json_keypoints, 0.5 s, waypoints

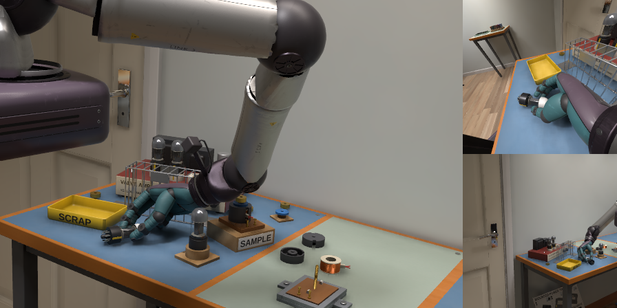R 362 106 19, -70 21 -68, 29 96 0, 20, tips 16 27 124, 24 62 126, 7 61 125, -10 43 56, -22 42 51. Camera -397 -735 473, 75 61 -26, 64 -76 7
{"arm": {"points": [446.3, 80.3, 100.3, 356.4, 87.0, 18.7, 367.8, 124.9, 18.9], "thumb": [15.6, 27.1, 124.3], "index": [23.6, 62.4, 125.8], "middle": [6.6, 61.2, 125.1], "ring": [-10.2, 43.0, 55.8], "little": [-22.0, 41.7, 50.7]}}

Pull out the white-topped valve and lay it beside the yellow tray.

{"arm": {"points": [446.3, 80.9, 100.9, 358.8, 94.7, 19.1, 365.8, 118.0, 19.1], "thumb": [19.6, 64.7, 107.8], "index": [20.0, 38.9, 115.8], "middle": [5.3, 45.2, 118.2], "ring": [-10.6, 42.5, 55.6], "little": [-21.4, 41.3, 51.0]}}
